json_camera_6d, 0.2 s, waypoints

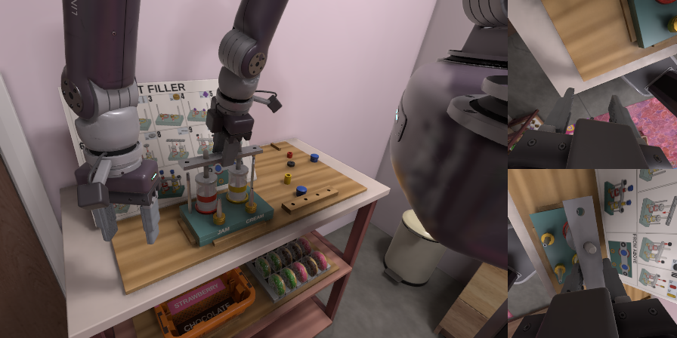R -68 -32 583, -23 71 67, -51 -67 54, 34. L -197 100 419, -7 87 49, 100 7 2, 57. Base. Camera 438, 7 -87 -49
{"right": {"position": [-0.068, -0.032, 0.583], "rotation": [-0.833, 0.218, -0.509, -0.505, -0.673, 0.540], "gripper": 0.034}, "left": {"position": [-0.197, 0.100, 0.419], "rotation": [0.019, -0.491, 0.871, 0.997, 0.074, 0.020], "gripper": 0.057}, "base": [0.000, 0.000, 0.000]}

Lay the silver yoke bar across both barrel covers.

{"right": {"position": [-0.069, -0.024, 0.587], "rotation": [-0.833, 0.216, -0.510, -0.505, -0.675, 0.538], "gripper": 0.024}, "left": {"position": [-0.197, 0.100, 0.419], "rotation": [0.019, -0.490, 0.871, 0.997, 0.074, 0.020], "gripper": 0.057}, "base": [0.000, 0.000, 0.000]}
